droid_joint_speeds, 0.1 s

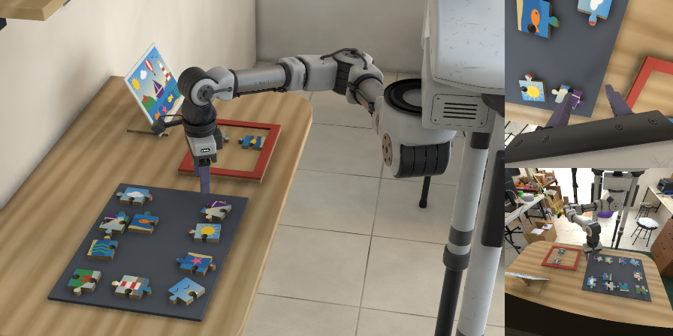R joints 73 86 -83 114 -91 98 17, 675 -128 63, 1 0 -100, 40 -92 0, 59. Torso joints 629. Base. Camera 312 1278 1030, 15 -83 -54, -99 -17 -2

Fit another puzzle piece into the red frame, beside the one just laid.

[-0.46, 0.06, -0.02, 0.27, 0.07, -0.01, 0.09, 0.46, 0.000, 0.000, 0.000, 0.00]
